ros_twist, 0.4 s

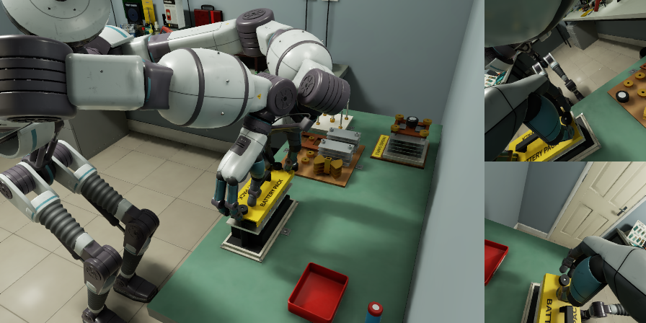R 725 -110 136, 0 0 -100, -35 -94 0, 32, tips 21 32 153, 34 84 155, 9 84 155. L 731 80 136, 0 -1 -100, 100 -9 0, 32, tips 21 -31 153, 33 -84 155, 9 -84 154. Base. Camera 1040 -680 674, -40 74 -54, 89 45 -5

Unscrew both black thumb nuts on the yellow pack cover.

right_twist: {linear: {x: 0.000, y: 0.000, z: 0.000}, angular: {x: 0.00, y: 0.00, z: 0.00}}
right_gripper: {position: 0.031}
right_thumb: {thumb_x: 0.000, thumb_y: 0.000, thumb_z: 0.000}
right_index: {index_x: 0.000, index_y: 0.000, index_z: 0.000}
right_middle: {middle_x: 0.000, middle_y: 0.000, middle_z: 0.000}
left_twist: {linear: {x: 0.001, y: 0.000, z: -0.005}, angular: {x: 0.02, y: 0.00, z: 0.02}}
left_gripper: {position: 0.032}
left_thumb: {thumb_x: 0.000, thumb_y: 0.000, thumb_z: 0.000}
left_index: {index_x: 0.000, index_y: 0.000, index_z: 0.000}
left_middle: {middle_x: 0.000, middle_y: 0.000, middle_z: 0.000}
cmd_vel: {linear: {x: 0.000, y: 0.000}, angular: {z: 0.000}}
